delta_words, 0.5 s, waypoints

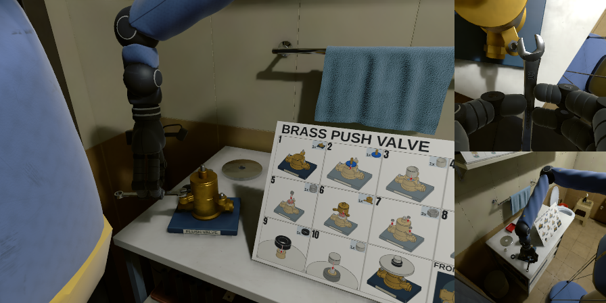R -185 372 589, -1 99 -13, -1 -13 -99, 6, tips 0 -16 158, 15 13 161, -15 13 160. Camera 1276, -2 42 91, 100 4 0

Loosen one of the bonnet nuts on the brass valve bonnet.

R left 17 down 13 away 9 ccw 3 close 6t500504498i500497498m500496498
